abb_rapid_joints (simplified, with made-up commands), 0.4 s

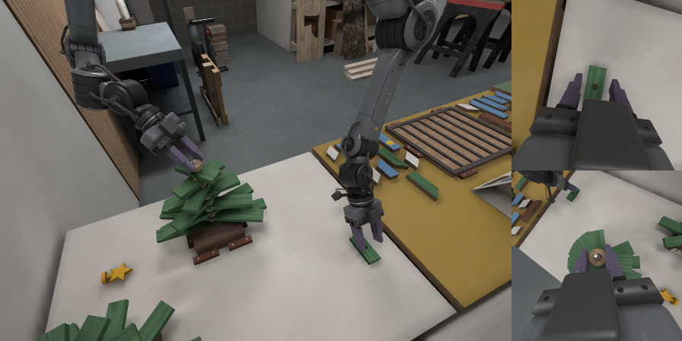R joints 0 31 -45 118 -49 -36 26, 260 34 313, 10 69 -72, 99 -14 0, 30. L joints -27 42 -33 74 23 -26 81, 203 511 54, 43 38 -82, 67 -75 0, 52. Torso joints 682. Base. Camera 610 333 696, -66 -26 -70, -31 95 -6
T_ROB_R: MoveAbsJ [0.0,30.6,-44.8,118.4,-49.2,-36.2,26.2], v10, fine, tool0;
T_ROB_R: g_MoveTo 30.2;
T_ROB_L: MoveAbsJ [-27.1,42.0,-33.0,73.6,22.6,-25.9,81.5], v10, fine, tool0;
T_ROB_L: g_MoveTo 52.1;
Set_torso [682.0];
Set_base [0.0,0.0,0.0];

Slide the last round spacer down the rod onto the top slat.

T_ROB_R: MoveAbsJ [-0.3,30.6,-45.0,117.7,-48.4,-35.9,25.1], v20, fine, tool0;
T_ROB_R: g_MoveTo 46.2;
T_ROB_L: MoveAbsJ [-22.5,33.9,-37.3,59.8,34.8,-16.1,76.8], v150, fine, tool0;
Set_base [-0.2,0.1,0.0];
